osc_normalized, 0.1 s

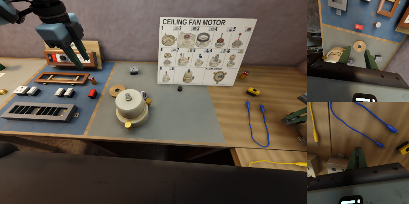R 407 -520 887, 1 0 -100, 91 41 1, 7. L 519 282 1025, 0 1 -100, 100 2 0, 42. Base. Camera 203 4 1244, 57 4 -82, 6 -100 0

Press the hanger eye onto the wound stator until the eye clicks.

[-0.002, 0.081, 0.085, -0.001, 0.001, 0.084, 1.00, 0.000, 0.000, 0.000, 0.000, 0.000, 0.000, 0.24, 0.000, 0.000, 0.000]
